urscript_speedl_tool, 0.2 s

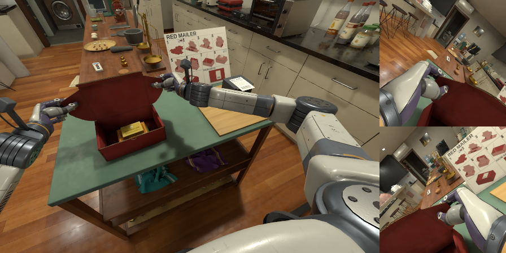R -140 329 554, -96 26 13, 13 0 99, 0, tips 15 38 124, 23 52 125, 6 54 125, -10 40 65, -21 39 58. L -400 328 422, 45 26 85, 88 0 -47, 0, tips 15 -38 123, 23 -52 124, 6 -53 125, -10 -40 64, -21 -39 58. Base. Camera 1288, 0 72 69, 100 0 0

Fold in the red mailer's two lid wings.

speedl(in_tool([0.000, -0.001, -0.003, -0.07, 0.00, 0.02]), a=5) # right
rq_move(255) # right
set_thumb([0.005, 0.032, -0.026]) # right
set_index([-0.002, -0.011, -0.006]) # right
set_middle([0.001, -0.021, -0.013]) # right
set_ring([0.000, 0.000, -0.009]) # right
set_little([0.000, 0.008, -0.009]) # right
speedl(in_tool([-0.005, 0.006, -0.001, 0.03, 0.00, -0.01]), a=5) # left
rq_move(255) # left
set_thumb([0.000, -0.005, -0.008]) # left
set_index([-0.004, 0.006, 0.000]) # left
set_middle([-0.002, 0.014, -0.006]) # left
set_ring([0.000, 0.000, -0.012]) # left
set_little([0.004, -0.005, -0.009]) # left
set_base([0.000, 0.000, 0.00])
